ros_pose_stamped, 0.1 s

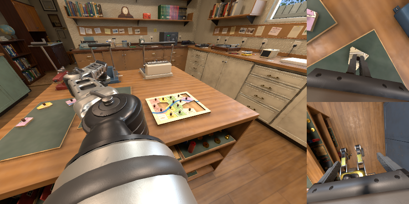R 306 -153 331, 0 0 -100, 0 -100 0, 110. L -93 836 34, -25 28 -93, 76 65 0, 10. Base. Head 72 35. Camera 67 84 403, 25 78 -57, 95 -31 0
right_pose: {position: {x: 0.3055, y: -0.1530, z: 0.3311}, orientation: {x: 1.000, y: 0.000, z: 0.000, w: 0.000}}
right_gripper: {position: 0.1100}
left_pose: {position: {x: -0.0925, y: 0.8361, z: 0.0340}, orientation: {x: -0.410, y: -0.892, z: -0.078, w: 0.174}}
left_gripper: {position: 0.0102}
base: {forward: 0.0000, left: 0.0000, turn_left: 0.000}
head: {pan: 1.259, tilt: 0.608}

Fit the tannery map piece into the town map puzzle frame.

left_pose: {position: {x: -0.0916, y: 0.8357, z: 0.0420}, orientation: {x: -0.414, y: -0.890, z: -0.079, w: 0.174}}
left_gripper: {position: 0.0004}
